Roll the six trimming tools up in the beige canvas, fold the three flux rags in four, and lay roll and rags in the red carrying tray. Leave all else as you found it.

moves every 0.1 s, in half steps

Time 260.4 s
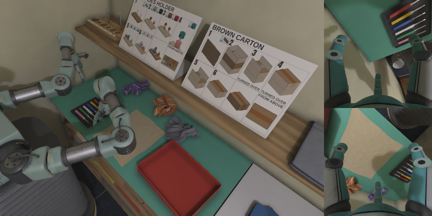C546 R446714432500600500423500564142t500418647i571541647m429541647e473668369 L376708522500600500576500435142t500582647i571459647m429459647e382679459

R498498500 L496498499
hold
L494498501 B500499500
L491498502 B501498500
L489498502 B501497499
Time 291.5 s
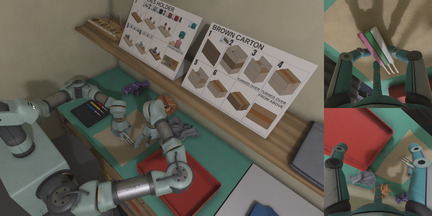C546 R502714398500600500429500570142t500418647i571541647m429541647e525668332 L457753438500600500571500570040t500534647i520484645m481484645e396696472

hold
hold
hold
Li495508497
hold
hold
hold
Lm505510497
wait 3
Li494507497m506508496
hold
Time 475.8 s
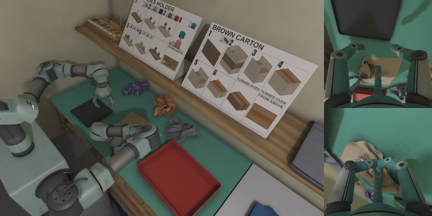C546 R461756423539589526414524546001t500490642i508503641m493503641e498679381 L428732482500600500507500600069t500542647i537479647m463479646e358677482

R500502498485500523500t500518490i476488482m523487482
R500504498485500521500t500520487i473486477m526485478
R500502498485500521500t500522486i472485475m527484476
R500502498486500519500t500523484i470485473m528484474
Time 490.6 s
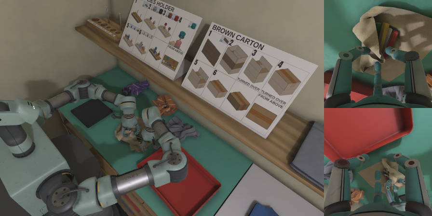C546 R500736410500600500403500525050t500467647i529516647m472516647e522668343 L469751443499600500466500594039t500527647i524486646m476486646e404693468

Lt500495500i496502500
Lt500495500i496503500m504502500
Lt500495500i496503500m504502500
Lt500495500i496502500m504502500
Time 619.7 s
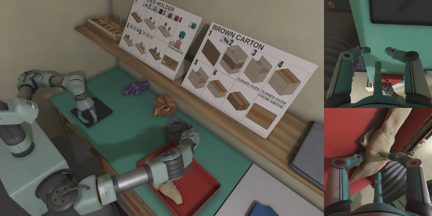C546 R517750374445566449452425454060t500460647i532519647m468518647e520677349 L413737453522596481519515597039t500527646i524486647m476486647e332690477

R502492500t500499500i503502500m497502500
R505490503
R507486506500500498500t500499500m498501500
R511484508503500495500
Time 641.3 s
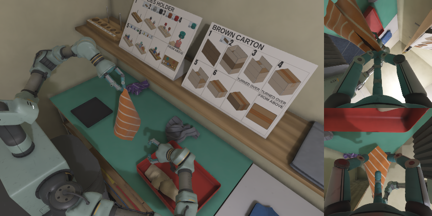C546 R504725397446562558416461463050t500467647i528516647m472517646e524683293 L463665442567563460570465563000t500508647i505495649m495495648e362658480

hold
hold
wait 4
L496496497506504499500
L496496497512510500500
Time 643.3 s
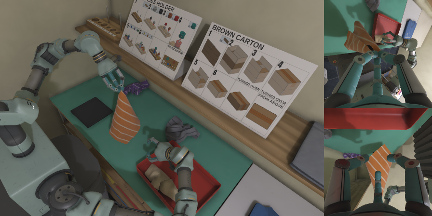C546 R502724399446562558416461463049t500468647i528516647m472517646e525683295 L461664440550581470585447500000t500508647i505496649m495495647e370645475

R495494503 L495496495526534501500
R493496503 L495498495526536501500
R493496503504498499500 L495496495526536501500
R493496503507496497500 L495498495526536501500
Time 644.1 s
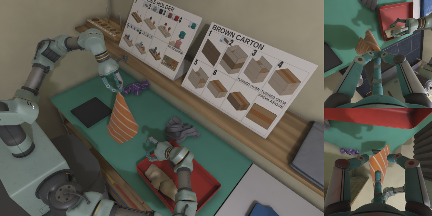C546 R501723400445559559417466457048t500468647i528516647m473516646e525685295 L460664439539589477577455455000t500508647i505496648m495495647e376638471

R495496503528482492500 L495498495524540503500
R495496503530480492500 L495498495522540504500
R493496505530480492500 L495498495522542504500
R493496505530480492500t500501500i499499500 L495496495522542504500
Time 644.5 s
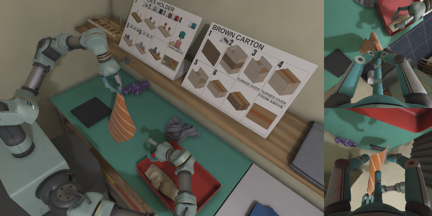C546 R501723401441551563421479442048t500468647i528516647m473516646e524688294 L460664438531593481563465430000t500508647i504497648m494496647e378634468

R493496505528482492500 L495498497520542504500
R495496505528482494500 L495496497520542504500
R493498503524486495500 L495498497518542502500
R493496505520488494500 L496498497518544502500i466520468
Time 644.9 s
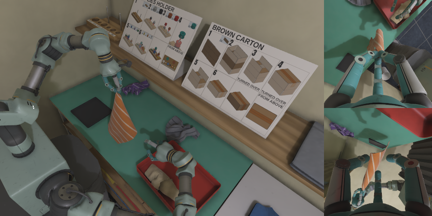C546 R500722401436543564427492432046t500469647i527515646m473516646e524692295 L459664438525596485545475414000t500508648i504498648m494497647e381631466

R493496505513492497500 L496496497516544501500t500471480
R493496505509494498500 L496496497514542501500
R493496505m501500500 L496496499514542501500
R493496505 L496498499512542500500
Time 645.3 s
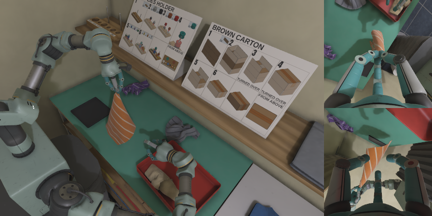C546 R500722402434541564430498429046t500469647i527515646m473516646e524694295 L459664438521597488523483404000t500508648i505499648m495495647e383628464

R493496505 L498498500512544500500
R493496505 L498498500512544500500
L498498500512544500500
R493496505 L496498499512544500500
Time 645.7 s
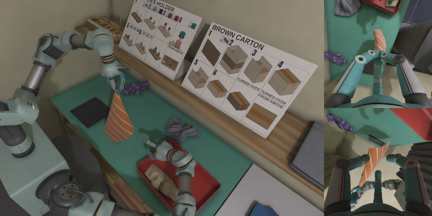C546 R499722403434540564430498429046t500469647i527515646m473516646e524694296 L459664438518598490498490401000t500508648i505500648m496495647e384627462

R493496505m500499500 L496498499512544500500
R493496505 L496498499512544500500
R493496505 L496498499510544500500
R493496505 L496496499510544502500
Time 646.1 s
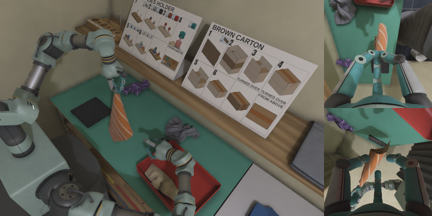C546 R498722404434540564430498429046t500469647i527515646m473515646e524694297 L459664438515599492474496404000t500508648i505500648m496495647e385625461

R493496505 L498496500508546502500
R493496505 L498496500508546502500
R493496505t500504499i495497499m505498499 L498498500508546502500m529521471
R493496505t500501500i499500500m500501500 L496498499508544502500
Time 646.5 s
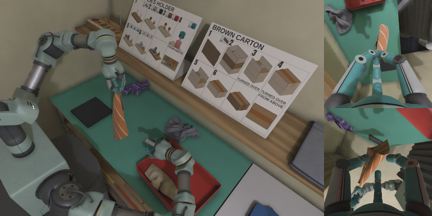C546 R498722404434540564430498429044t500470646i526515646m474515646e524694297 L459664438512599493450500413000t500508648i506501648m498494646e386624459

Rm500500501 L496498499506538501500
L496498499504530501500
R496498501 L496498499502520500500
Lm527522472
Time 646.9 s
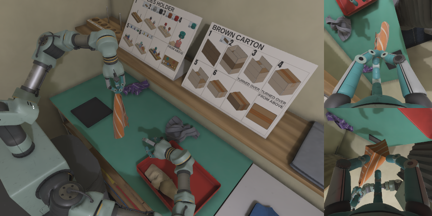C546 R497721405434540564430498429043t500470646i525515646m474515647e524694298 L459664437510599494435502424000t500508648i506501648m499493646e387623458

hold
hold
hold
hold
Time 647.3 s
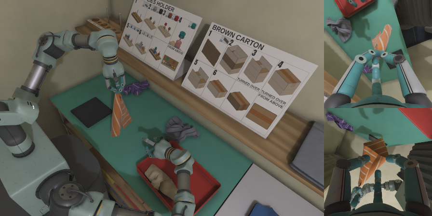C546 R497722405434540564430498429043t500470646i525515646m474515647e524694298 L459664437510599494433502426000t500508647i506501648m501493645e387623458

hold
hold
Lm525523473
hold
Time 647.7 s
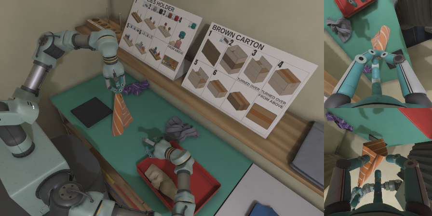C546 R497722405434540564430498429043t500470646i525515646m474515647e524694298 L459664438510599494433502426000t500508647i506501648m501492645e387623458

hold
hold
hold
hold
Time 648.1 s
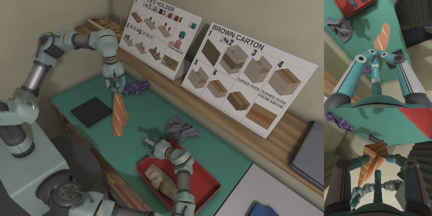C546 R497722405434540564430498429043t500470646i525515646m474515647e524694298 L459664437510599494433502426000t500508647i507502648m503492644e387623458

hold
hold
hold
hold
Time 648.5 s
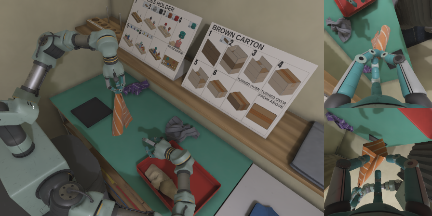C546 R497722405434540564430498429043t500470646i525515646m474515647e524694298 L459664437510599494433502426000t500508647i507502648m503492644e387623458

hold
hold
hold
hold
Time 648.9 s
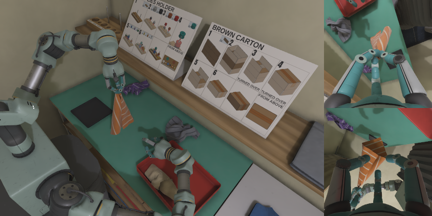C546 R497722405434540564430498429043t500470646i525515646m474515647e524694298 L459664437510599494433502426000t500508647i507502648m503492644e387623458

hold
hold
hold
hold
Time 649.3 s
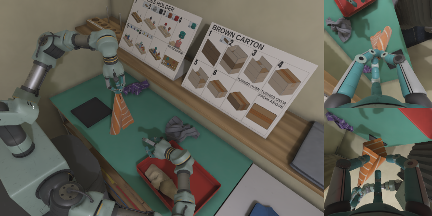C546 R497722405434540564430498429043t500470646i525515646m474515647e524694298 L459664437510599494433502426000t500508647i507502648m503492644e387623458

hold
hold
hold
hold
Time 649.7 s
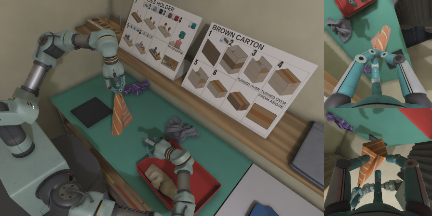C546 R497722405434540564430498429043t500470646i525515646m474515647e524694298 L459664437510599494433502426000t500508647i507502648m503492644e387623458

hold
hold
hold
hold
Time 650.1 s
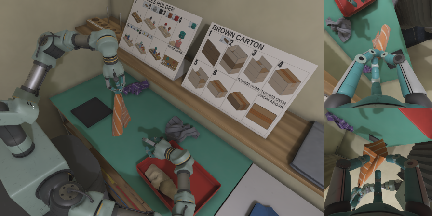C546 R497722405434540564430498429043t500470646i525515646m474515647e524694298 L459664437510599494433502426000t500508647i507502648m503492644e387623458

hold
hold
hold
hold
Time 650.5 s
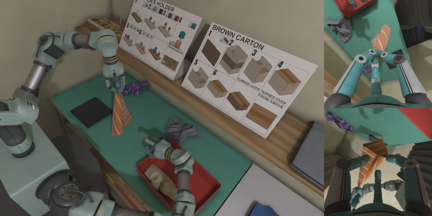C546 R497722405434540564430498429043t500470646i525515646m474515647e524694298 L459664437510599494433502426000t500508647i507502648m503492644e387623458

hold
hold
hold
hold
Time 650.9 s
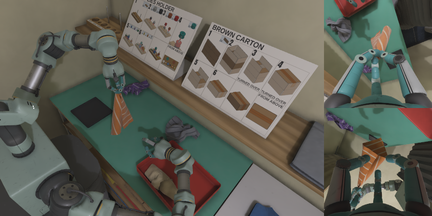C546 R497722405434540564430498429043t500470646i525515646m474515647e524694298 L459664437510599494433502426000t500508647i507502648m503492644e387623458

hold
hold
hold
hold
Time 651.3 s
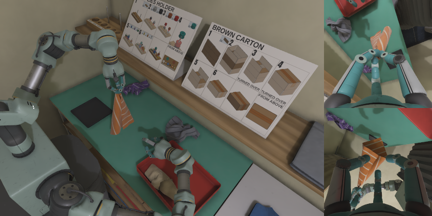C546 R497722405434540564430498429043t500470646i525515646m474515647e524694298 L459664437510599494433502426000t500508647i507502648m503492644e387623458

hold
hold
hold
hold
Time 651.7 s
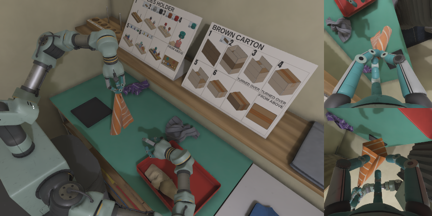C546 R497722405434540564430498429043t500470646i525515646m474515647e524694298 L459664437510599494433502426000t500508647i507502648m503492644e387623458

hold
hold
hold
hold
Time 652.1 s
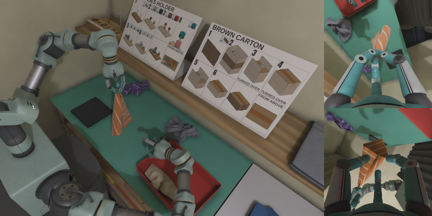C546 R497722405434540564430498429043t500470646i525515646m474515647e524694298 L459664437510599494433502426000t500508647i507502648m503492644e387623458

hold
hold
hold
R492496500497504504500
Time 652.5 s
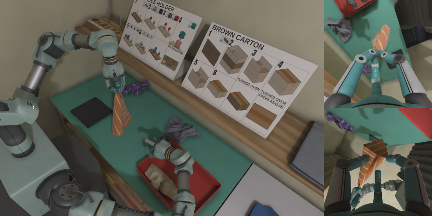C546 R497722405434540564430498429043t500470646i525515646m474515647e524694298 L459664437510599494433502426000t500508647i507502648m503492644e387623458

R488496500494510511500i500499500m502499499
R482494500490520518500t500501500m501500499
R476494499488526526500m502499500
R471492502488528530500t500504499i495497499m505497499
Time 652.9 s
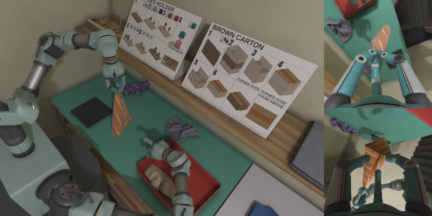C546 R495721405437537569423486437041t500471646i525514646m476514646e523694295 L459664437510599494433502426000t500508647i507502648m503492644e387623458

R471494502485530532500t500501500i499499500m501500500
R470494506485530532500t500504499i496498499m504498499
R470494508485528532500t500499500i500501500m499500500
R469494510488528530500t500500501i500501501m499501501
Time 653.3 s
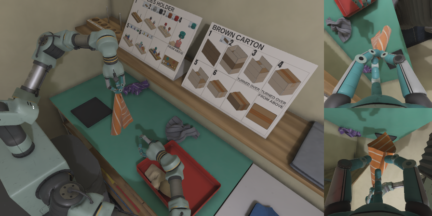C546 R491720406443532576418468452036t500473646i522513646m478513646e523695292 L459664437510599494433502426000t500508647i507502648m503492644e387623458

R469496510490526531500t500499501i501501501m499500501
R469496512490526529500t500503499i496498499m504497499
R469496512490524529500t500501500i499499500m501499500
R470496514490524529500
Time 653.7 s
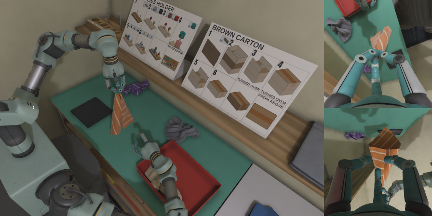C546 R486720409449528582419452466033t500474646i521513646m479512646e522694291 L459664437510599494433502426000t500508647i507502648m503492644e387623458

R470496516490522529500
R470496518492522527500t500501500
R467496520493522525500t500501500i499500500m501500500
R467496520493520525500t500504499i495497498m505497498
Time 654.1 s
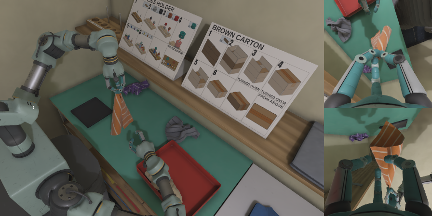C546 R482720412456524586424438479033t500475647i521513646m479512646e523692293 L459664437510599494433502426000t500508647i507502648m503492644e387623458

R467496520493520525500t500501500i499500500m501500500
R469498520495518523500t500504499i496497499m504498499
R469498520495518523500t500500501i501500501m499501501
R471500523497518522500
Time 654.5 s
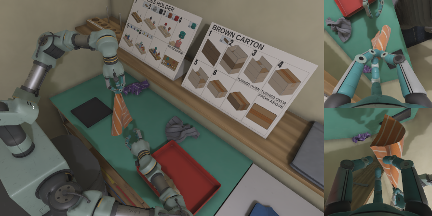C546 R478720415462521590432428488028t500477646i519511646m481511646e525686300 L459664437510599494433502426000t500508647i507502648m503492644e387623458

R468500526497518522500t500499500i500500501m500500501
R467502530498516520500i501500500m499500500
R469502532498516520500t500501500i499500500
R468504534498514520500i500501500
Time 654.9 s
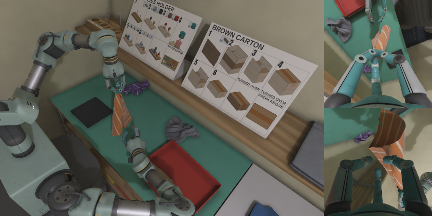C546 R473720420468518593440420495029t500477647i519511646m480511646e526685308 L459664437510599494433502426000t500508647i507502648m503492644e387623458

R470504535500514518500i500501500
R473504531501510516500i501500500
R479502524501508513500i500499500
R485500515
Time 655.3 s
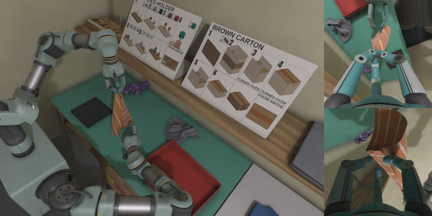C546 R470721425472515595448415498029t500478647i520511646m480511646e526689316 L459664438510599494433502426000t500508647i507502648m503492644e387623458

hold
hold
hold
R498498500
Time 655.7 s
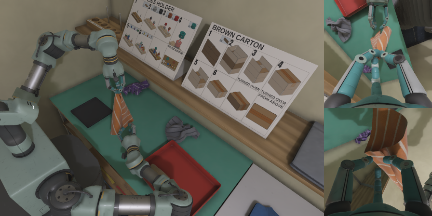C546 R469721426472515595448414498029t500478647i519511646m480511646e526690317 L459664437510599494433502426000t500508647i507502648m503492644e387623458

hold
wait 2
R494498501500502500500
R491498504500504500500
R486500509500506500500
